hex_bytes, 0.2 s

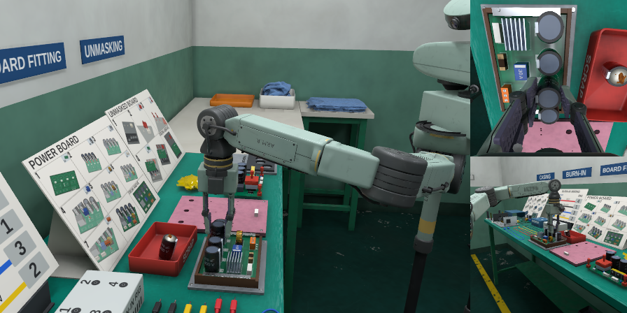R -32 458 858, 0 100 0, -99 0 10, 33. Base. Camera 543, 0 32 95, 100 -1 0

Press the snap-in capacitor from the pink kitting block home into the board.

804807805800800800FCC800800800
